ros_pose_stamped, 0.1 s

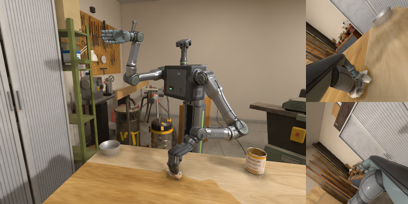R 709 59 843, 59 79 -17, 80 -60 3, 114, tips 18 -13 147, 25 124 148, 5 125 149, -15 125 145, -33 123 122. L 556 490 87, 28 14 -95, -94 26 -24, 0, tips 18 -47 149, 25 -63 151, 5 -61 149, -15 -57 145, -33 -60 130. Camera 1068 1072 645, -53 -82 -22, -84 54 0
right_pose: {position: {x: 0.7086, y: 0.0594, z: 0.8430}, orientation: {x: -0.679, y: -0.350, z: -0.581, w: 0.280}}
right_gripper: {position: 0.1142}
right_thumb: {thumb_x: 0.0178, thumb_y: -0.0126, thumb_z: 0.1470}
right_index: {index_x: 0.0251, index_y: 0.1241, index_z: 0.1484}
right_middle: {middle_x: 0.0047, middle_y: 0.1246, middle_z: 0.1491}
right_ring: {ring_x: -0.0149, ring_y: 0.1251, ring_z: 0.1447}
right_little: {little_x: -0.0334, little_y: 0.1229, little_z: 0.1224}
left_pose: {position: {x: 0.5564, y: 0.4905, z: 0.0872}, orientation: {x: -0.609, y: 0.777, z: -0.033, w: 0.156}}
left_gripper: {position: 0.0000}
left_thumb: {thumb_x: 0.0177, thumb_y: -0.0470, thumb_z: 0.1488}
left_index: {index_x: 0.0250, index_y: -0.0635, index_z: 0.1505}
left_middle: {middle_x: 0.0049, middle_y: -0.0605, middle_z: 0.1493}
left_ring: {ring_x: -0.0147, ring_y: -0.0570, ring_z: 0.1450}
left_little: {little_x: -0.0326, little_y: -0.0597, little_z: 0.1298}

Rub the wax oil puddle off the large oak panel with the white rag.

right_pose: {position: {x: 0.7089, y: 0.0591, z: 0.8428}, orientation: {x: -0.679, y: -0.350, z: -0.581, w: 0.281}}
left_pose: {position: {x: 0.5488, y: 0.4677, z: 0.0870}, orientation: {x: -0.609, y: 0.777, z: -0.033, w: 0.155}}
left_gripper: {position: 0.0001}
left_thumb: {thumb_x: 0.0238, thumb_y: -0.0907, thumb_z: 0.1255}
left_index: {index_x: 0.0226, index_y: -0.0356, index_z: 0.1373}
left_middle: {middle_x: 0.0058, middle_y: -0.0486, middle_z: 0.1428}
left_ring: {ring_x: -0.0147, ring_y: -0.0569, ring_z: 0.1450}
left_little: {little_x: -0.0327, little_y: -0.0599, little_z: 0.1298}
